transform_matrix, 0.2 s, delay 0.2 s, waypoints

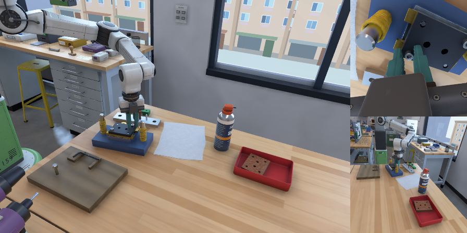R 796 75 89, 0 0 -100, -74 -67 0, 18. Base. Camera 1281 -687 667, -31 80 -51, 92 38 4
matrix: 0.668 -0.744 0.001 0.796 -0.744 -0.668 -0.002 0.075 0.002 0.000 -1.000 0.089; gripper: 0.018
base: 0.000 0.000 0.000

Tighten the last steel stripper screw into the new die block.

matrix: 0.989 0.148 0.000 0.796 0.148 -0.989 -0.001 0.075 0.000 0.001 -1.000 0.089
